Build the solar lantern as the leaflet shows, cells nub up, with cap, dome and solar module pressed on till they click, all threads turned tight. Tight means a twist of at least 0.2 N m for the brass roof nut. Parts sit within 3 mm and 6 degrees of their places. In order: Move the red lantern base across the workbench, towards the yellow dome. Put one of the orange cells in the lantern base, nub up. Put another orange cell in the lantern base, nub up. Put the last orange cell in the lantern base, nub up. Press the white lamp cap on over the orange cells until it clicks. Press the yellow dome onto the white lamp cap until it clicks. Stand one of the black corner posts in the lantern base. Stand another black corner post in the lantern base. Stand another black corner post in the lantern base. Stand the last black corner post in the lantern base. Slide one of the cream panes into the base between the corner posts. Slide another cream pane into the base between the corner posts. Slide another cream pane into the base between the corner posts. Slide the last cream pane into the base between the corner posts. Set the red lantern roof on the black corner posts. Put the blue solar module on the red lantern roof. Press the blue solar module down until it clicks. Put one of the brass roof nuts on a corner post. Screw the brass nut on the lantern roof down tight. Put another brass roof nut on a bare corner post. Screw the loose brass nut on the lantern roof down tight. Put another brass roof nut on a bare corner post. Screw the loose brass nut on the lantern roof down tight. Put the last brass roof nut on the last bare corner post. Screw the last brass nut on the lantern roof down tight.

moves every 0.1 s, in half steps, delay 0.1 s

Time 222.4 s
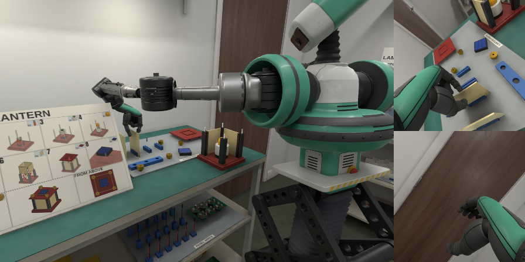C517 R629519579473577559468436570071t515504625i521590625m504590625r488590622l473591609e712512478 L435575478500600500423500437007t515469625i516438625m506456574r490459566l478461559e473521408

Lt500494500
Lt500494500i500505500
Lt500494500i500505500
Lt500494500i500505500
Lt500497499i500504499
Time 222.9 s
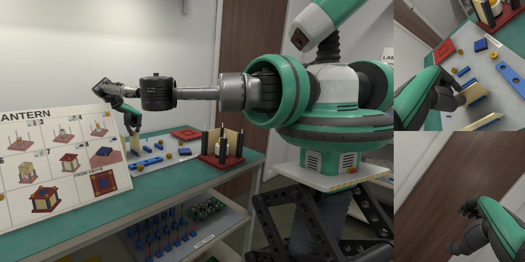C517 R628519579473577559468436570071t515504625i521590625m504590625r488590622l473591609e712512478 L435575478500600500423500437000t515460625i516444626m506456574r490459566l478461559e473521408

Lt501489496i502510496m500500499r500500499l501500499
Lt503480491i504519491m500500497r500500497l501500497
Lt503474488i505524488
Lm500500497r500500497
L502494499i505524488m500500497r500500497l500500498
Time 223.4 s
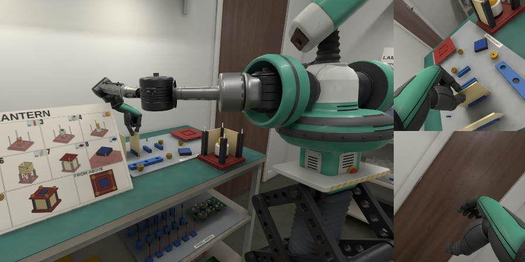C517 R628519579473577559468436570071t515504625i521590625m504590625r488590622l473591609e712512478 L435575478500600500423500436000t515458624i516446625m506456572r490460563l479461557e473521408

L513464500m500500497l500500498
L525432501502498499500m500500497r500500497l500499498
L552428499501496498500
L580444497501494496500m500500497r500499497l500499498
L593452497501492496500
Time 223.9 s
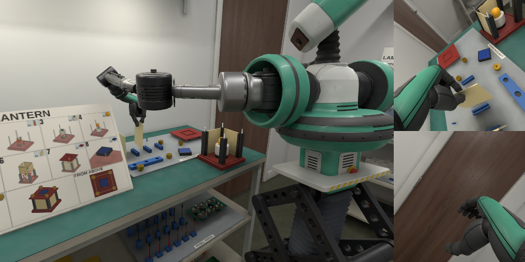C517 R629519579473577559468436570071t515504625i521590625m504590625r488590622l473591609e712512478 L446562478501600500425501434000t514457624i516446625m506456567r490459559l479459554e472518397

L596454498500492494500
L596454500502494493500t504476489m500500497r500499498l500499498
L596456498502494493500
L594456499502492493500
L594454499500492494500m500499499r499499499
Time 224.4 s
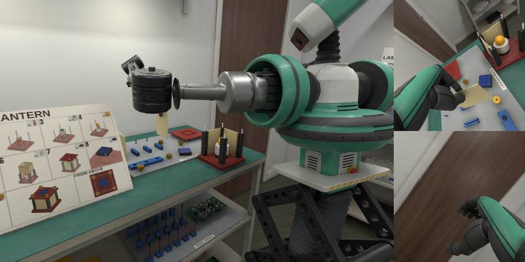C517 R628519579473577559468436570071t515504625i521590625m504590625r488590622l473591609e712512478 L468552478504600502429504430000t514457624i516446625m507456564r490458557l478458551e474516385

L594454499501492496500
L596454498503494495500
L598454500502494493500
L600456499502492493500
L598464500503492495500
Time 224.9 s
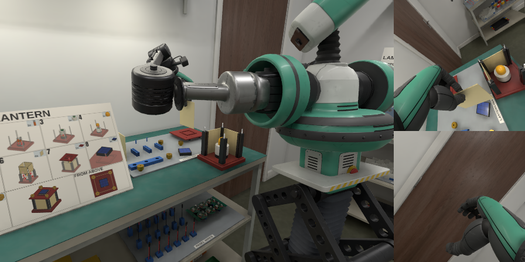C517 R629519579473577559468436570071t515504625i521590625m504590625r488590622l473591609e712512478 L496539477508600504435508425000t514457624i516446625m507455563r489457556l478458551e476514378

L589476498501494496500
L554490498501496496500
L519496501
hold
hold
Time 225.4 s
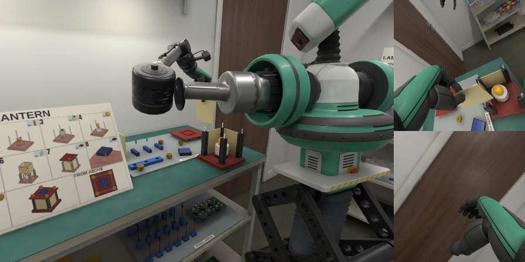C517 R628519579473577559468436570071t515504625i521590625m504590625r488590622l473591609e712512478 L509535477510599505437510423000t514457624i516446625m507455563r489457556l478458551e476514378

hold
hold
Lt505476489 B496499500
B484496500
B469492500
L509494489 B461490499
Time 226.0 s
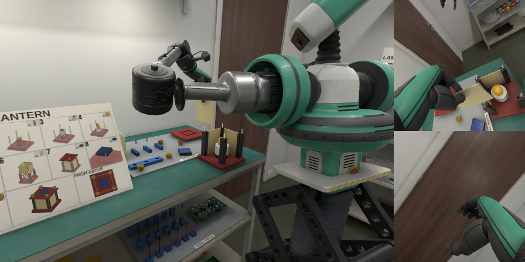C517 R630520577474577558468436570071t515504625i521590625m504590625r488590622l473591609e716512473 L510536475511599504437510423000t514457624i516446625m507455563r489457556l478458551e480514373

B463491499
B474494499
hold
hold
hold
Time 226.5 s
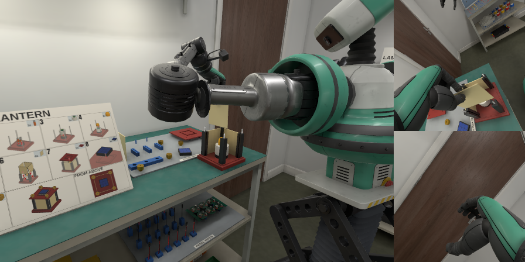C517 R641518564473576559468435569071t515504625i521590625m504590625r488590622l473591609e723512463 L521535462510599505437510423000t515457624i516446625m507455563r489457556l478458551e487514364

hold
hold
hold
hold
hold
